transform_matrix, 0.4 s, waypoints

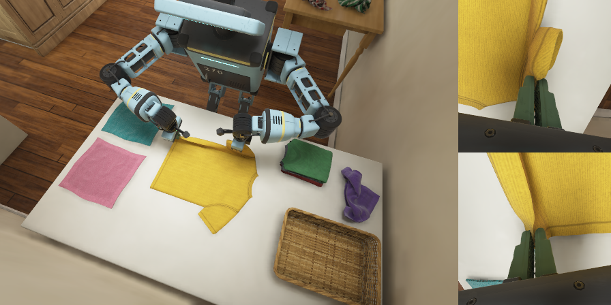R 427 -126 50, -22 0 -98, 98 0 -22, 4. L 407 177 102, -16 0 -99, -99 1 16, 4. Base. Camera 904 240 969, -46 -10 -88, -30 95 5
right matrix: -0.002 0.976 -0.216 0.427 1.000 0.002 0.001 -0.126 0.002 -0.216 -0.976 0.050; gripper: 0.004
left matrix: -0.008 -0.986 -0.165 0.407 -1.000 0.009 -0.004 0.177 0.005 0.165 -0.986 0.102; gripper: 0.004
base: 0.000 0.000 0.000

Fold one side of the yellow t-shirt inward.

right matrix: -0.001 0.945 -0.327 0.447 1.000 0.003 0.005 -0.126 0.006 -0.327 -0.945 0.055; gripper: 0.001
left matrix: -0.008 -0.969 -0.248 0.460 -1.000 0.009 -0.004 0.176 0.006 0.248 -0.969 0.110; gripper: 0.000
